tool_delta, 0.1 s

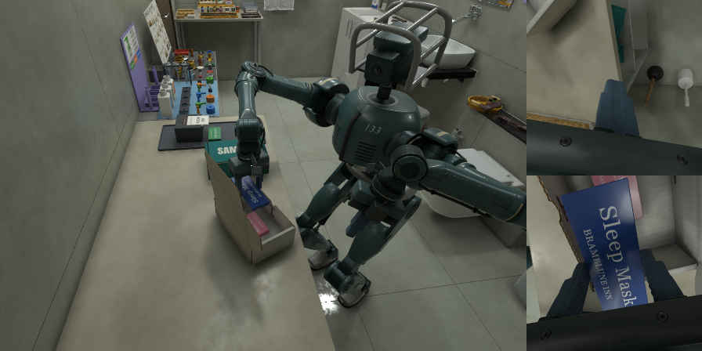R -29 616 668, 1 100 0, -87 0 -49, 57. L 223 546 447, -36 93 -7, 91 33 -25, 0. Base. Camera 1525, 1 65 76, 100 -2 0

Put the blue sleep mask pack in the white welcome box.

R544515500500501495497 L500500500500500500504 B500500500
